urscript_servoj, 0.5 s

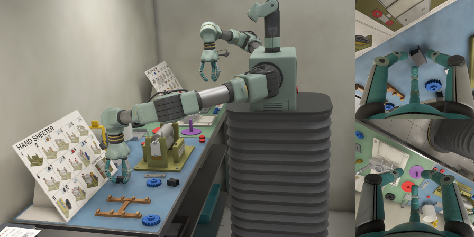R joints 117 73 -91 124 -118 133 99, 345 -357 270, -1 0 -100, 7 100 0, 40, tips 0 -36 147, 21 12 147, -21 13 146. L joints 85 42 -101 70 -115 89 -84, 585 336 24, 0 0 -100, 6 -100 0, 41, tips 0 36 147, 21 -12 147, -21 -12 147. Torso joints 388. Base. Camera -42 1666 669, 26 -92 -28, -96 -26 -7
servoj([2.0391, 1.2679, -1.5935, 2.1658, -2.0640, 2.3263, 1.7295]) # right
rq_move(182) # right
set_thumb([0.000, -0.036, 0.147]) # right
set_index([0.021, 0.012, 0.147]) # right
set_middle([-0.021, 0.013, 0.146]) # right
servoj([1.4895, 0.7284, -1.7706, 1.2243, -2.0043, 1.5608, -1.4715]) # left
rq_move(182) # left
set_thumb([0.000, 0.036, 0.147]) # left
set_index([0.021, -0.012, 0.147]) # left
set_middle([-0.021, -0.012, 0.147]) # left
set_torso([0.388])
set_base([0.000, 0.000, 0.0000])

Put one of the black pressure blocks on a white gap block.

rq_move(183) # right
set_middle([-0.021, 0.012, 0.146]) # right
servoj([1.4884, 0.7278, -1.7699, 1.2233, -2.0045, 1.5591, -1.4713]) # left
rq_move(237) # left
set_thumb([0.000, 0.023, 0.147]) # left
set_index([0.011, -0.006, 0.147]) # left
set_middle([-0.011, -0.006, 0.147]) # left
set_base([0.000, 0.000, -0.0002])
